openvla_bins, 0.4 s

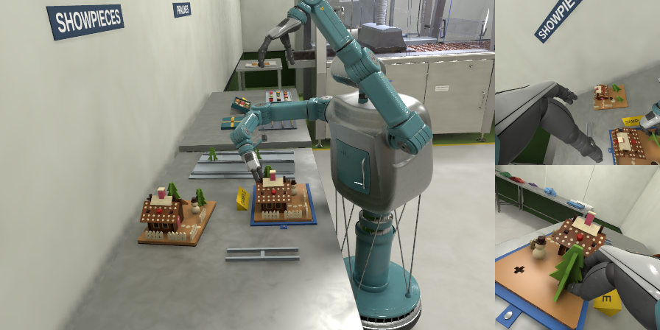R 65 74 1527, 43 86 27, -4 32 -95, 2, tips 15 38 124, 21 54 125, 4 54 125. L 96 -335 1256, 1 93 36, 90 -16 41, 96, tips 15 12 123, 21 -106 124, 4 -106 125. Base. Camera 711, -6 -92 -39

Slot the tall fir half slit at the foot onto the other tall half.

128 129 128 128 128 128 0 128 128 128 128 128 128 128 128 128 128 128 128 128 128 128 255 128 128 128 128 128 128 128 128 128 128 128 128
